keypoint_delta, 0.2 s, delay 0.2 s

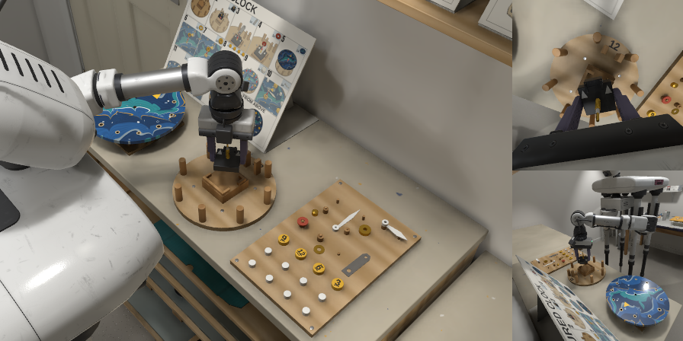R -46 925 946, 1 100 0, 99 -1 -12, 55. Base. Camera 1020, 1 72 70, 100 -2 0

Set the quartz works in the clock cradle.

R492526497527501534469501462
